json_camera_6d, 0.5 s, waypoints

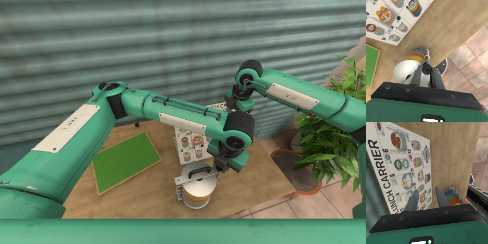R 214 -17 599, 0 67 74, 38 69 -62, 43. L 133 158 485, 0 67 75, 77 47 -42, 26. Base. Head 0 48. Camera 717, 0 -67 -74
{"right": {"position": [0.214, -0.017, 0.599], "rotation": [0.925, -0.283, 0.254, 0.380, 0.688, -0.618], "gripper": 0.043}, "left": {"position": [0.133, 0.158, 0.485], "rotation": [0.637, -0.574, 0.514, 0.771, 0.475, -0.424], "gripper": 0.026}, "base": [0.000, 0.000, 0.000], "head": [0.000, 0.836]}

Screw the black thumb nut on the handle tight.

{"right": {"position": [0.214, -0.017, 0.599], "rotation": [0.925, -0.283, 0.253, 0.380, 0.688, -0.619], "gripper": 0.043}, "left": {"position": [0.134, 0.158, 0.485], "rotation": [0.982, 0.143, -0.124, -0.189, 0.731, -0.656], "gripper": 0.014}, "base": [0.000, 0.000, 0.000], "head": [-0.001, 0.836]}
